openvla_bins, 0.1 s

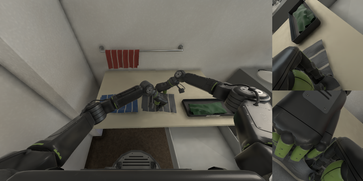R 173 49 706, -3 67 74, -100 -3 -1, 0, tips 16 31 124, 21 45 124, 4 44 124, -13 47 122, -28 49 109. L 169 116 647, 3 63 78, -100 2 3, 1, tips 14 -31 124, 21 -46 124, 4 -47 126, -13 -48 122, -28 -49 109. Base. Head 0 49. Camera 1359, 0 -66 -75

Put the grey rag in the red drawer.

128 127 127 128 128 128 1 128 128 128 128 128 128 128 128 128 128 128 128 128 128 128 128 126 126 128 128 128 0 128 128 128 128 128 128 128 128 128 128 128 128 128 128 128 128 128 128 128 128
